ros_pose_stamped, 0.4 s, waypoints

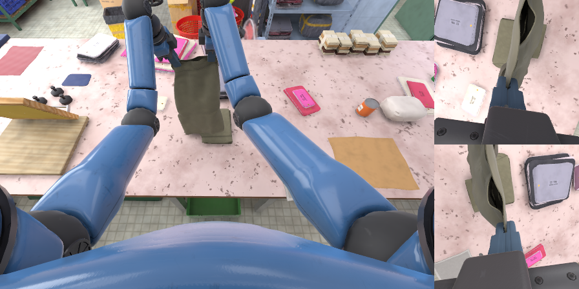R 729 23 563, 30 7 -95, 95 5 30, 3. L 728 160 540, 27 -28 -92, -96 -5 -26, 5. Base. Head 0 60. Camera 98 0 989, 50 0 -87, 0 -100 0
right_pose: {position: {x: 0.7288, y: 0.0231, z: 0.5626}, orientation: {x: 0.678, y: 0.718, z: 0.131, w: 0.086}}
right_gripper: {position: 0.0031}
left_pose: {position: {x: 0.7284, y: 0.1603, z: 0.5403}, orientation: {x: 0.699, y: -0.688, z: 0.197, w: 0.007}}
left_gripper: {position: 0.0046}
base: {forward: 0.0000, left: 0.0000, turn_left: 0.000}
head: {pan: 0.001, tilt: 1.050}

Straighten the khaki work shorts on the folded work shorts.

right_pose: {position: {x: 0.7285, y: 0.0231, z: 0.5632}, orientation: {x: 0.678, y: 0.718, z: 0.131, w: 0.086}}
right_gripper: {position: 0.0000}
left_pose: {position: {x: 0.7269, y: 0.1614, z: 0.5418}, orientation: {x: 0.699, y: -0.688, z: 0.198, w: 0.008}}
left_gripper: {position: 0.0001}
base: {forward: -0.0006, left: 0.0000, turn_left: 0.000}
head: {pan: -0.007, tilt: 1.051}
